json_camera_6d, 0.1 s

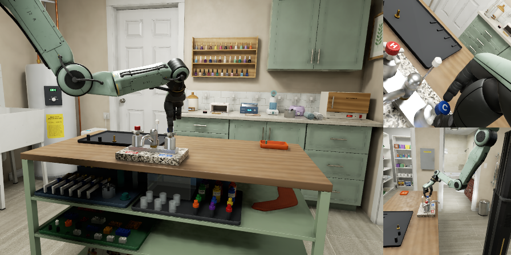R -92 -3 1059, -3 99 17, -11 -17 98, 15, tips 19 33 149, 20 81 150, 9 54 76, -14 52 67. Base. Camera 1143, 2 -99 -17
{"arm": {"position": [-0.092, -0.003, 1.059], "rotation": [-0.993, -0.012, -0.113, -0.110, -0.170, 0.979], "gripper": 0.015, "thumb": [0.019, 0.033, 0.149], "index": [0.020, 0.081, 0.150], "middle": [0.009, 0.054, 0.076], "ring": [-0.014, 0.052, 0.067]}, "base": [0.000, 0.000, 0.000]}

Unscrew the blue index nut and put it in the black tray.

{"arm": {"position": [-0.092, -0.003, 1.059], "rotation": [-0.974, -0.057, 0.221, 0.227, -0.162, 0.960], "gripper": 0.017, "thumb": [0.019, 0.031, 0.149], "index": [0.020, 0.082, 0.150], "middle": [0.009, 0.053, 0.083], "ring": [-0.014, 0.051, 0.073]}, "base": [0.000, 0.000, 0.000]}
